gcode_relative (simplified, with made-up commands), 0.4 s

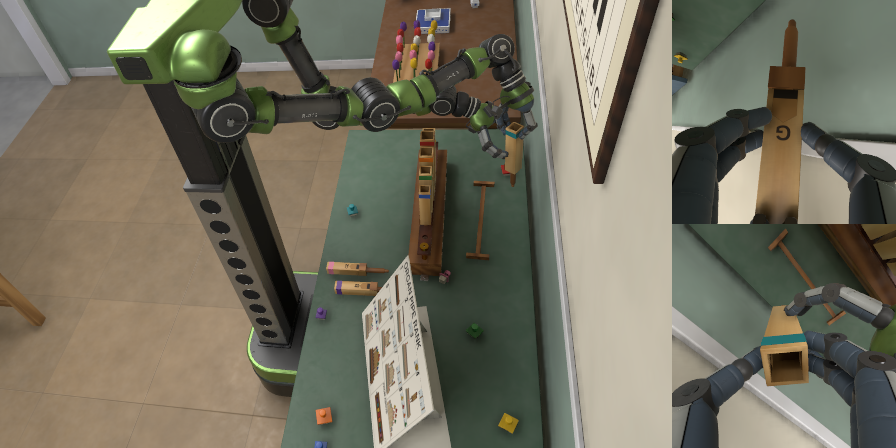R 722 112 400, 5 -2 -100, -77 63 -5, 28, tips 0 -22 144, 12 23 146, -12 23 146. L 711 124 322, 60 -61 -52, 72 69 2, 26, tips 0 22 145, 12 -19 146, -12 -22 146. Base. Camera 583 -1117 1481, -21 62 -76, 98 16 -14

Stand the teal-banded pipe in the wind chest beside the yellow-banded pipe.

T1 G91 G1 X0.0 Y0.0 Z0.0 A0.0 B0.0 C0.0 S12.9
T1 M100 (index) 0.0 -2.0 -0.2
T2 G91 G1 X0.0 Y0.0 Z0.0 A0.0 B0.0 C0.0 S30.6
T2 M100 (thumb) 0.0 21.2 6.1
T2 M100 (index) 0.0 -15.2 4.2
T2 M100 (middle) 0.0 -22.9 8.1
